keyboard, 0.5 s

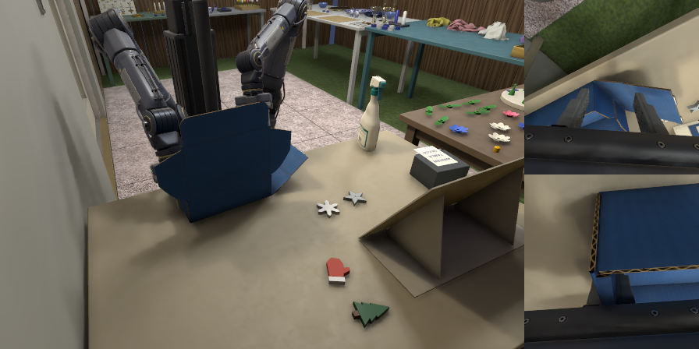R -224 538 676, 21 89 -42, 88 2 47, 8. L -26 458 925, 8 90 -43, 98 -14 -13, 58. Base. Camera 1186, -1 55 83, 100 2 0

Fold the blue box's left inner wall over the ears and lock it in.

R> x8 L> d45 f38 w15 k8 q18 j2 z3
